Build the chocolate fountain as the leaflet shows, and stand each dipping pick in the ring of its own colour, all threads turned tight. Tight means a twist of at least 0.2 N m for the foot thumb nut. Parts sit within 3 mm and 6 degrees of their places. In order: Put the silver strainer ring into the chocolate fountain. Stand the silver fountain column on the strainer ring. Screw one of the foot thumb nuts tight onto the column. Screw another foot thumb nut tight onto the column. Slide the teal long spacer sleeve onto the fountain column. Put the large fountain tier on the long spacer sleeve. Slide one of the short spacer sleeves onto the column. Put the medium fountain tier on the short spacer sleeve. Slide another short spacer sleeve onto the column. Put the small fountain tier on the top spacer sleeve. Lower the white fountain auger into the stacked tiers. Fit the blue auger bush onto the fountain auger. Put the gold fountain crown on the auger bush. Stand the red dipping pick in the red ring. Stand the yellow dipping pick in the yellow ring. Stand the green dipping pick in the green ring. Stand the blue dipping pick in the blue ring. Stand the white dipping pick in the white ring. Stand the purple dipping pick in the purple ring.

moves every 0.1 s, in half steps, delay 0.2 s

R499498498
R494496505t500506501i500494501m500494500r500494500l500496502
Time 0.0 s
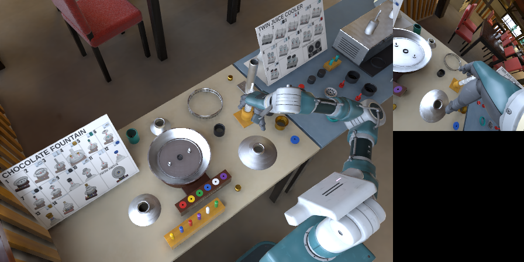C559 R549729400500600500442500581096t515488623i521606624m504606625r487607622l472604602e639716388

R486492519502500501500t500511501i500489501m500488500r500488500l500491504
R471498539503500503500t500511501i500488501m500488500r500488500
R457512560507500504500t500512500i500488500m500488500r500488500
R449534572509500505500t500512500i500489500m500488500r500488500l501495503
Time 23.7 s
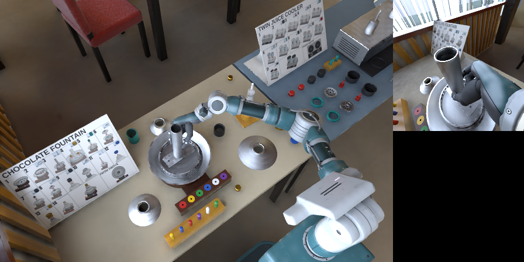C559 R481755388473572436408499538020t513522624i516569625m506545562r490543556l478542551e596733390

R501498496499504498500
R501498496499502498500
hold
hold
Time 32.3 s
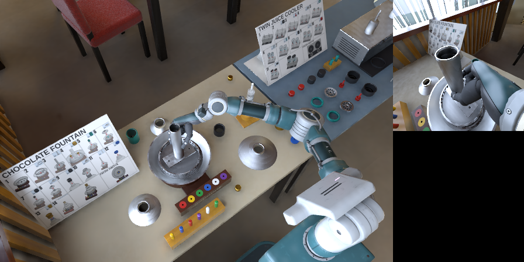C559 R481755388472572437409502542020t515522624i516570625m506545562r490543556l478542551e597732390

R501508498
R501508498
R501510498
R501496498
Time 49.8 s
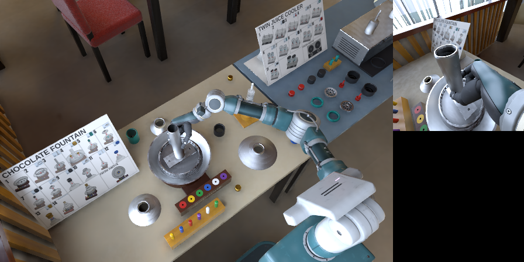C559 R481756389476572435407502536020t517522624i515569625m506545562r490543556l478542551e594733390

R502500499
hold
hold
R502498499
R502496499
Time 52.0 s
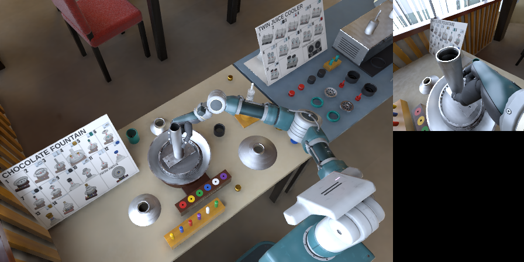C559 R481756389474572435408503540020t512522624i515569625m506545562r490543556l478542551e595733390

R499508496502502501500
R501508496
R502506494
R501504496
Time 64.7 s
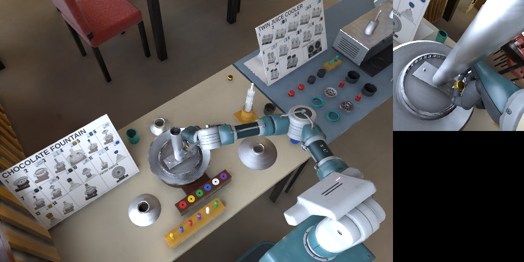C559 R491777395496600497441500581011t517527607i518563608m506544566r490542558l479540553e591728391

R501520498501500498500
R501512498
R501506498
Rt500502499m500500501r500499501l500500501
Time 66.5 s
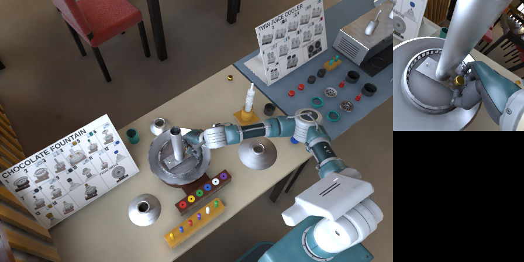C559 R494782394487598484441505580018t517525607i517572608m506544568r490540561l478540555e599732391

R459500462r500500501
R500498460t502504499i500501500l501499501
R542500479
R562500510t500501500e560494510
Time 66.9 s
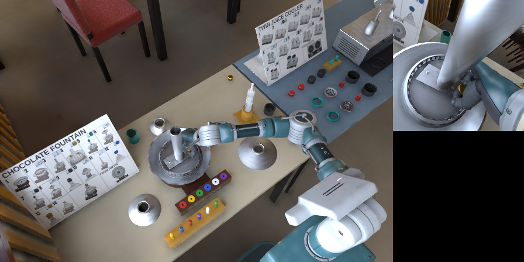C559 R487782394486598483441505580017t517524607i517568607m506544571r490541563l478540556e592733389

R543504532e539490508
R502504536t500499500i500494498
R460500515i500496499
R440500484i500499500
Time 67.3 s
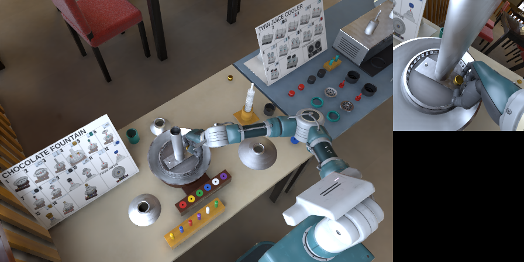C559 R494782395486598484441505580017t517526607i517571608m506544571r490540563l479539557e600732390

R461498463
R501498463t502503499
R543500482m500500501
R562500510t500501500e558494509
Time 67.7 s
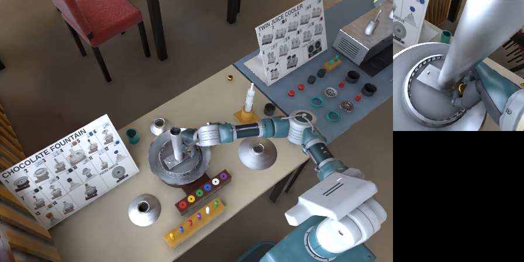C559 R486782393486598483441505580016t517524607i517568607m506544571r490540563l479539557e592733389

R541504531e539490508
R502504536
R462500516i500496499
R440498484i500499500l500500501
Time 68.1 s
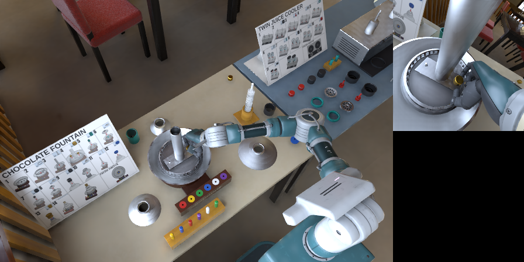C559 R494782395486598484441505580017t517525607i517571608m506544572r490540563l479539557e599732390

R461498463r500500501
R499498462i500501500
R543500482m500500501
R562500510
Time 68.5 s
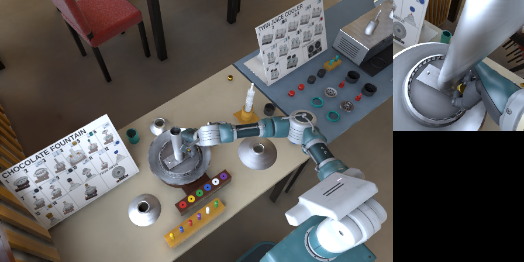C559 R486782394486598483441505580016t517524607i517568607m506544572r490540564l479539558e592733389

R541504531e539492508
R505508537e503492503
R462500516i500496499e461496497
R440498484i500499500e442502491
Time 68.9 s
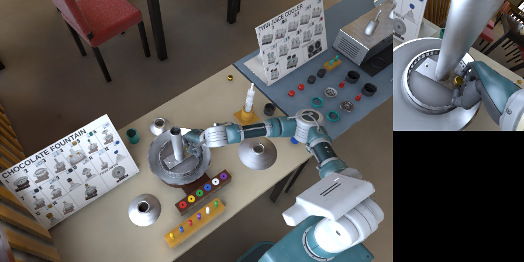C559 R494782395486598484441505580017t517526607i517571608m506544573r490540564l479539558e599732390

R459500462
R499498462
R543500482
R564500509
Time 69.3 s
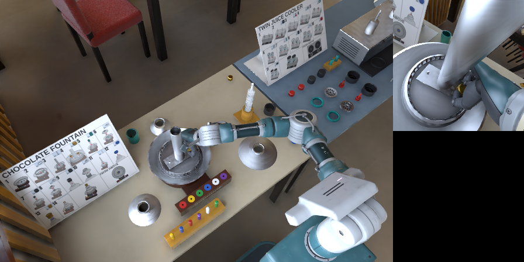C559 R486782394486598483441505580016t517524607i517568607m506544573r490540564l479539558e592732389

R541504531
R505508537
R462500516i500496499
R440498484i500499500e442496493
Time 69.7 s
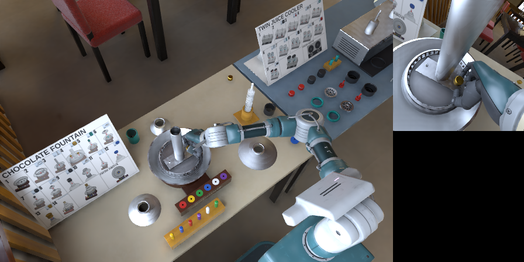C559 R494782395486598484441505580017t517525607i517571608m506544573r490540564l479539558e599733390

R459498462l500500501
R499496462i500501500
R544502480r500500501
R564500511m500500501
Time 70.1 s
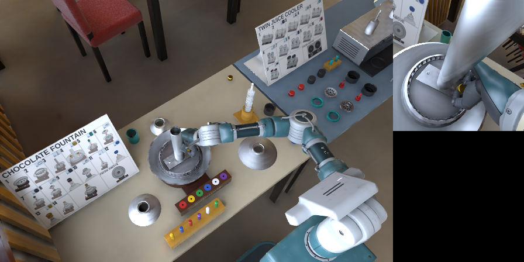C559 R486782394486598483441505580016t517524607i517568607m506544573r490540564l479539558e591732389

R541504531
R505506539499502498500i499494499
R462500516i500496499
R440498484i500499500e442498493
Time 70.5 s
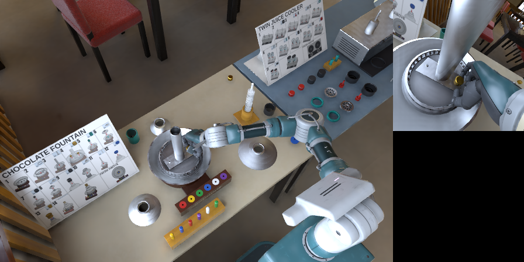C559 R494782396486598483441505580016t517525607i517570608m506544573r490540565l478539559e599732390

R460498465
R501498463
R544502480
R562500510
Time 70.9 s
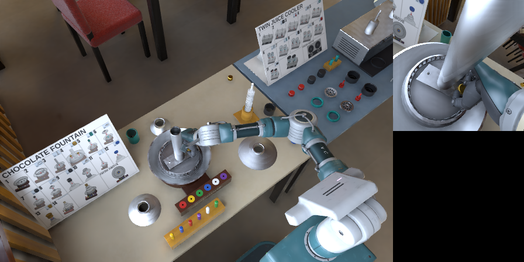C559 R486782394486598483441506580017t517524607i517568608m506544573r490540565l478539559e591732389

R541502531
R503504539
R460500515i500496499
R440500484i500499500e442498493
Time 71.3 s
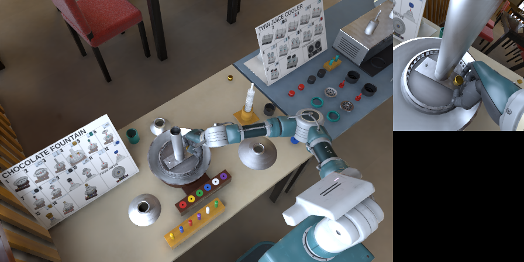C559 R495782396486598483441506581016t517525607i517570608m506544574r490540565l478539559e599732390

R461498463i500501500
R499496462
R541500481
R562500510m500500501
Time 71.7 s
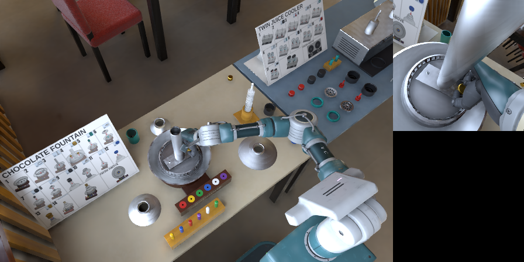C559 R487782394486598483441506580016t517524607i517568608m506544573r490540565l478539559e592732389

R541502531
R502504536i500494499
R460500515i500496499
R440498484i500499500e442496493
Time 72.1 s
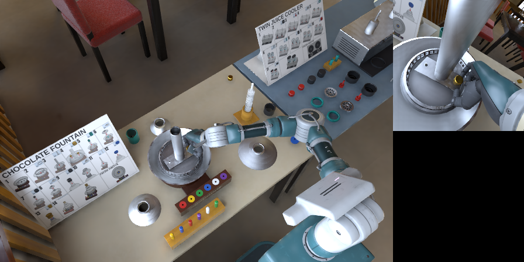C559 R494782395486598483441505581017t517525607i517571608m506544574r490540565l478539559e600732390

R461498463
R501496463i500501500
R543500482
R562500510r500500501
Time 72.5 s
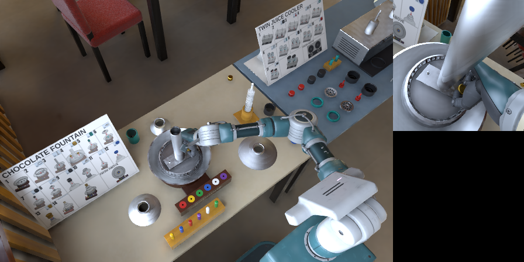C559 R486782394486598483441506580017t517524607i517568608m506544574r490540565l478539559e591732389

R541502531
R502504536i500494499
R460500515i500496499
R440498484i500499500e442498493
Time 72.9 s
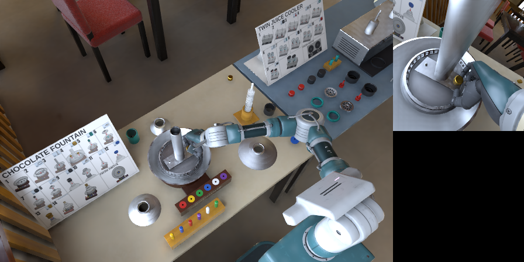C559 R494782395486598483441505581017t517526607i517571608m506544574r490540566l478539559e600732390

R450498472
R470496482i500501500
hold
hold
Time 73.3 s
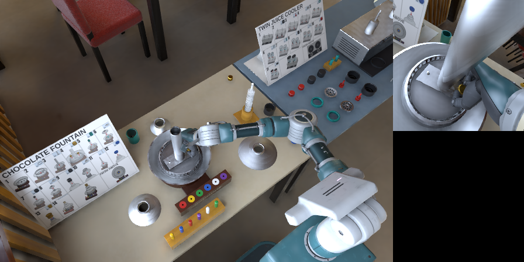C559 R486782394486598483441506580017t517524607i517568608m506544574r490540566l478539559e591732389

hold
hold
R519500485
R541500477
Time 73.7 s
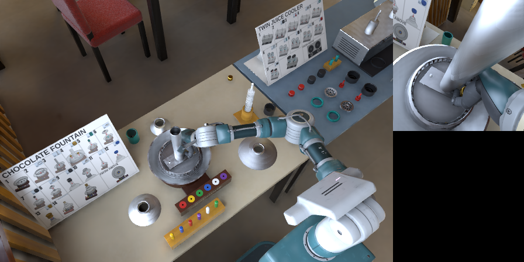C559 R485782394486598483441506581016t517525607i517569608m506544574r490540566l478539559e590732389

R557500497
R554502523
R521504540
R479500529i500494499
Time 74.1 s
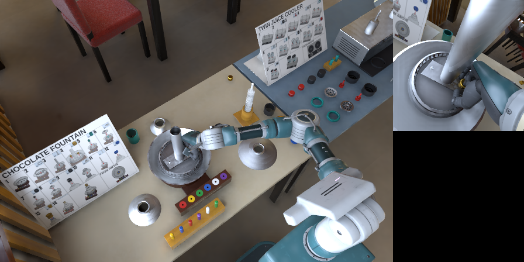C559 R491782391485598483441505580017t517525607i517572609m506544574r490540566l478539559e596733390

R448500501i500498500e447496494
R446500473e448498492
R478498462e480502496
R521498467e520504502
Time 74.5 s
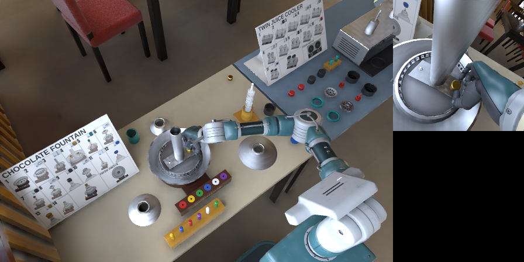C559 R489782396487598483441506580019t515522608i517568608m506544574r490540566l478539559e593732390

R554500495e552500508
R556502521e554496508
R524504539
R481500530i500495498
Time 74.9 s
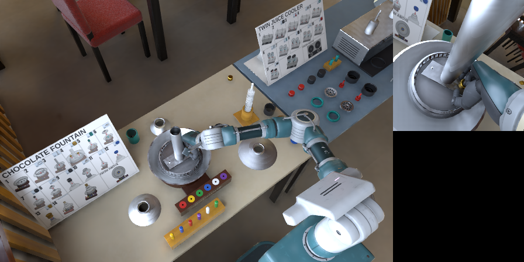C559 R492782392486598483441505580018t517525607i517573609m506544574r490540566l478539559e599732390

R448500501
R446500473
R479498460i500501500
R521498467t502504498
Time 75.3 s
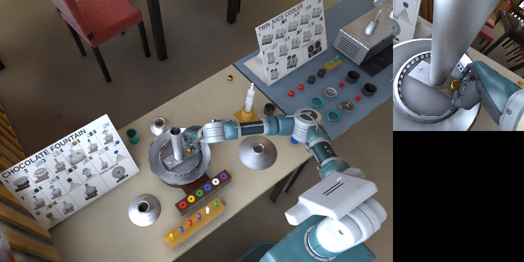C559 R489782396487598483441506580019t515522608i517568607m506544574r490540566l478539559e593732389

R554500495t501501499e551496509
R556502523e553490510
R524504539
R481500528i500495499
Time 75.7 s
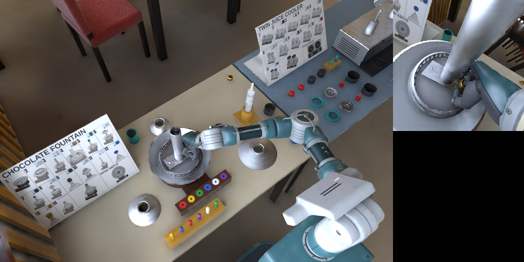C559 R490782391486598483441505580017t517526606i517571608m506544574r490540566l478539559e596732390

R448498501t499500501
R446500473
R478498462
R520500468t501503498i500501500
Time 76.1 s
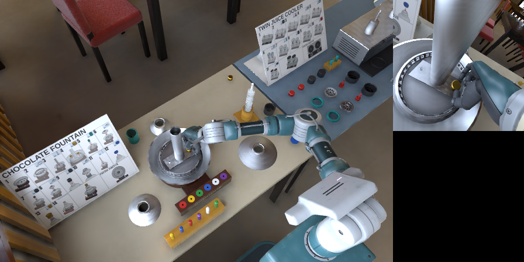C559 R489782396486598483441506580019t515522608i517568608m506544574r490540566l478539559e592732390

R556500496
R556500521e556494509
R522504538i500497499e521488506
R479500529t500500501
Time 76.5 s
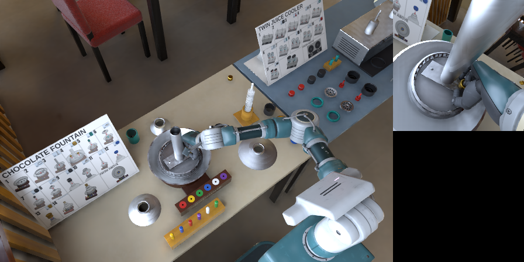C559 R491782392486598483441505580017t517525606i517571609m506544574r490540566l478539559e596733390

R448500501
R446500471
R479498460
R520498468t503504498
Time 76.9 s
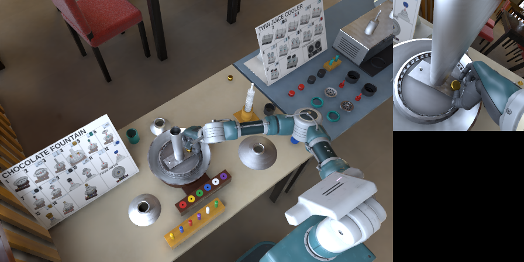C559 R490782397487598483441506580019t514522607i517568607m506544574r490540566l478539559e595731390

R556498496t501501499
R556500521
R524504539
R481502530e479492500
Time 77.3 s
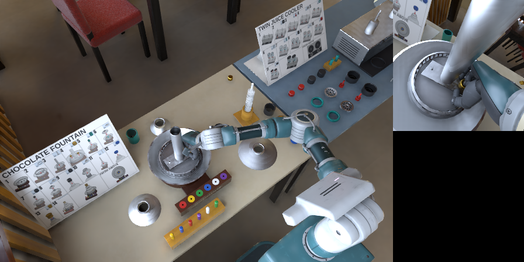C559 R492782392486598483441505580018t518526606i518573609m506544574r490540566l478539559e599732390

R448498501502494499500
R444498470505490497500
R477500459505488497500
R519500470504488495500
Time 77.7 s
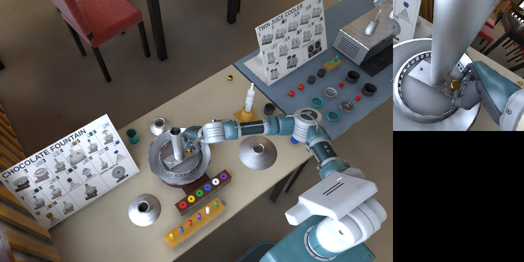C559 R491782397487598483440506580018t515523607i517568607m506544574r490540566l478539559e595731390

R554498500503488497500
R554498527505488497500
R517502541506490495500e515484507
R477502528504488495500
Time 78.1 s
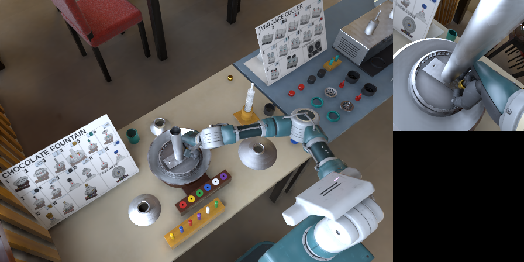C559 R491782392490598485433505574017t517525606i518571608m506544574r490540566l478539559e596731390

R446500492505488497500
R448500463505488497500
R482500471506486500500
R514502496505486497500
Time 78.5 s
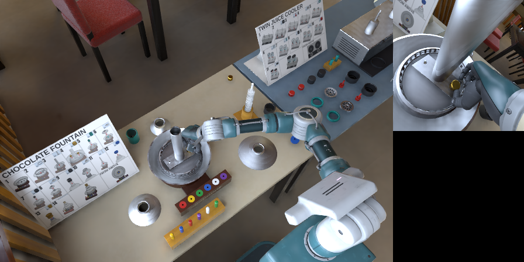C559 R491782397495599487427505569017t514524607i517568608m506544574r490540566l478539559e594729391

R530502511503492497500
R519500506
hold
R499500496
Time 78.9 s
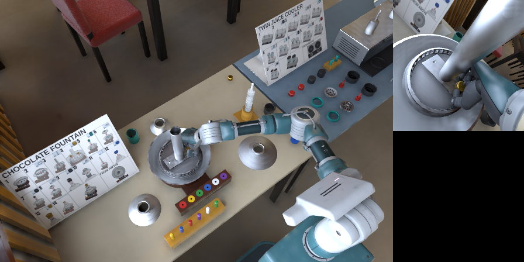C559 R490783395497599490422504562016t518525606i517568608m506544574r490540566l478539559e595729391

Rt499502500i500497500
R501498496502498501500t500504500i501495500
R501496496t500504500
Rt500504500i501495500
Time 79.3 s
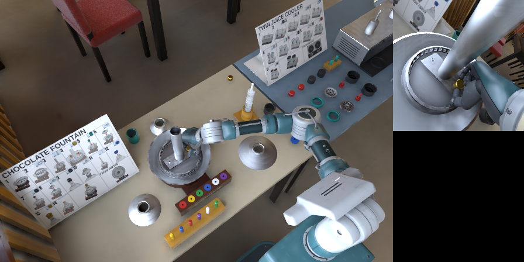C559 R491783395497599490422504562014t518526606i517567608m506544574r490540566l478539559e595729391

Rt500502499i500496498
Rt501510495i502489494m500500497r500500497l501500498
R501498496500502500500t501517491i503483489
R501498496502516501500t501512495i502487493m500500497l501500497
R501496496502530501500t500507497i501491495m500500497r500500497
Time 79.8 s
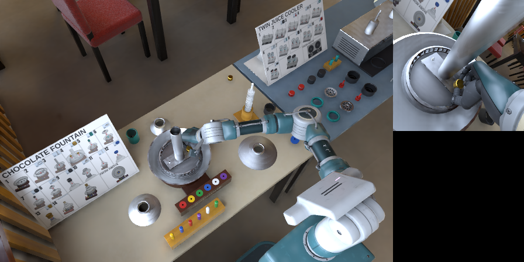C559 R491783395497600491421504561010t518529606i518564608m506544573r490540565l479539558e595729391

R501496496500538500500t501509496i502489494m500500497l500500498
R501498496500540500500t502511495i503487493m500500497r500500497l500500498e478504496
R503498497500540500500t503513494i503485492m500500497r499500497l500500498
R503498497500540500500t503516492i503483490m500500497l500501498
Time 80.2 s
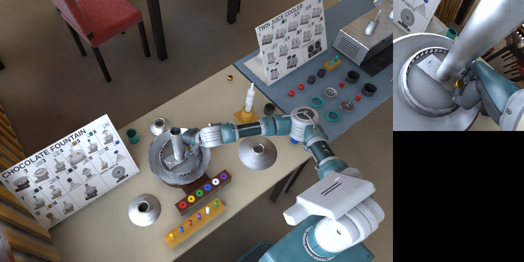C559 R491783395496600492432503574009t516530606i517565608m506544569r491540562l479539556e594730390

R502498494500540500500t504517491i503481488m500500497r500501497l500501498
R504498495501538498500t504518491i504480488m500500497l500501498
R503498497501526498500r500501498l500501498
Rt505518491m500501498r500501498
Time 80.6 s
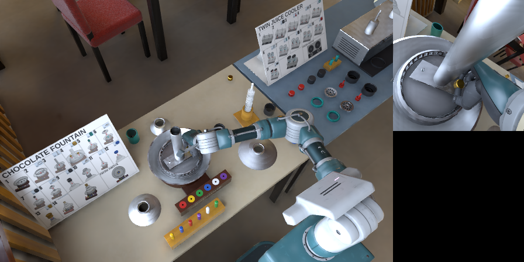C559 R491783395493600494458503591009t515530606i518565608m506544565r490541558l479540553e588732389

hold
R503498497
R501498498500500500500t506518491r499502499l500501500
hold
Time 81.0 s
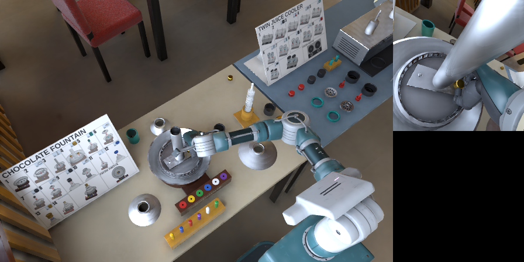C559 R491783395493600494465503594010t514530606i518565608m506545563r490542556l478541551e586732388

hold
hold
R501500498500500500500
hold
hold
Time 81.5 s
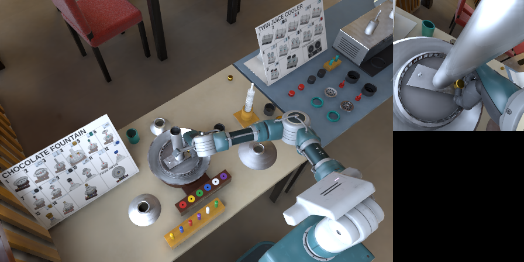C559 R491783395492600494464503593010t515530606i518565608m506545563r490543556l478542551e587732388

hold
Rt507518492i503481488
Rt503509496i501490495
Rt499500500i499500500
Rt498499500i498501500
Rt499498500i499502500
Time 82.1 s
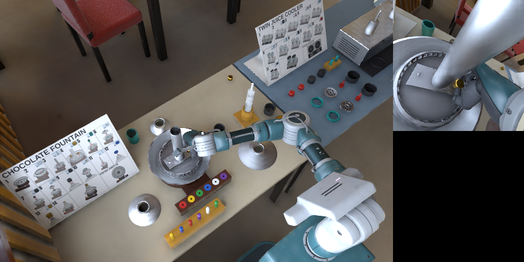C559 R492783395492600494464503593010t516530606i520564608m506545563r490543556l478542551e587732388

Rt500497500i500503500
R499498498t500496500i500503500
R499498498t501494501i499505500m500499505r500499502l500500502
Rt502496500m500498507r500498506l501498505
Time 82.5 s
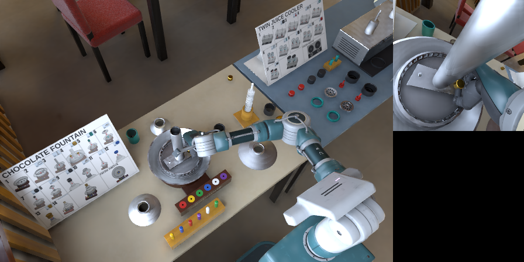C559 R491783395492600494465503593014t514527606i518567608m506545563r490543556l478542551e587732388

Rm500499508r500498504l501496505
Rt502499500i500501499m500500506r500499507l501498505
R501490496500502500500m500500504r500499505l500500503
R503478497m500500503l500500503
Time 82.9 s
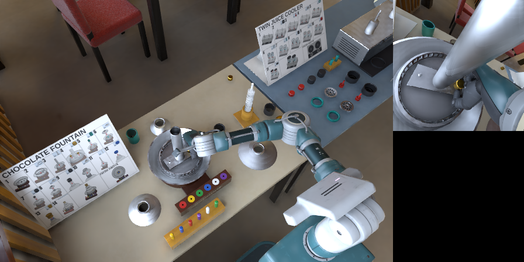C559 R491783395492600494465503594020t515523606i517572608m506543569r490541560l478540555e586732388

R509466499r500500502
R520462504r500500501
R537458515501498498500t500499500i499501500
R554456527501496498500
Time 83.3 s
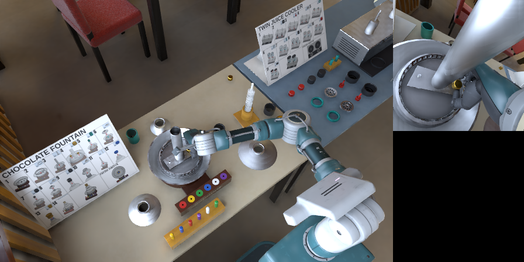C559 R492779395492600494465503594020t517522607i517572607m506543574r490540565l478539559e587731389

R571454536500494500500e574468518
R579454543500492500500
R579458543500492500500
R571464541500494500500
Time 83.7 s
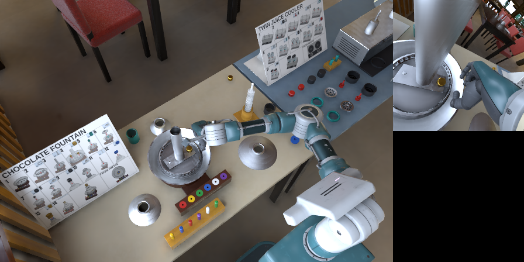C559 R502770400493600494463503593022t517521607i517573607m506543574r490540566l478539559e598726392

R557474532501496498500
R541482523501496498500
R522490511
hold
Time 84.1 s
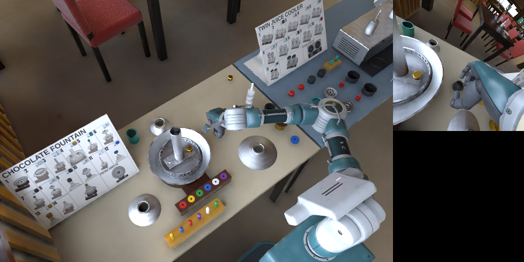C559 R517763409493600494459503591022t517521607i517573607m506543574r490540566l478539559e614722393

hold
hold
B502500500
R501498498 B508500500
